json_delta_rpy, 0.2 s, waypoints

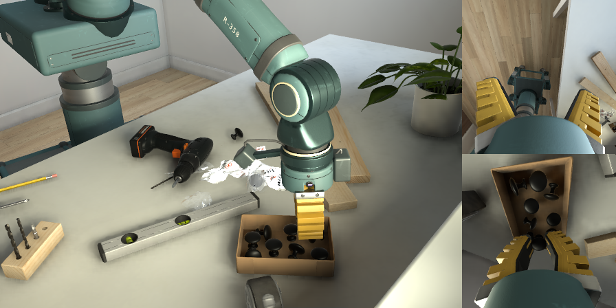R 40 -858 757, -1 -9 -100, 63 77 -7, 21. L 521 -38 1020, 0 0 -100, 0 -100 0, 87. Camera -344 -1232 1184, 49 71 -51, 81 -59 -5

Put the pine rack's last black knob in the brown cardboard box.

{"right": {"position": {"x": 1.1, "y": 0.6, "z": -14.5}, "rotation": {"roll": 0.0, "pitch": 0.0, "yaw": 0.2}, "grip": 0.20}, "left": {"position": {"x": 0.0, "y": -0.1, "z": 0.0}}}
